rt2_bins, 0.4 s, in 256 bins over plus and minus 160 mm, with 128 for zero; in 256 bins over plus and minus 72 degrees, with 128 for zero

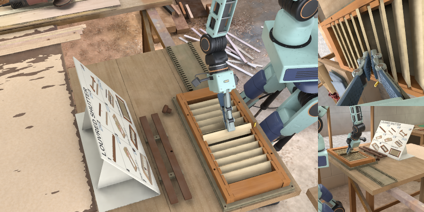R 292 302 59, -16 63 -76, 19 -74 -65, 4. Camera 548 1135 1056, -2 -69 -73, -100 5 -2

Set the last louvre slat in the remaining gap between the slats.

0 128 128 128 128 128 128 229
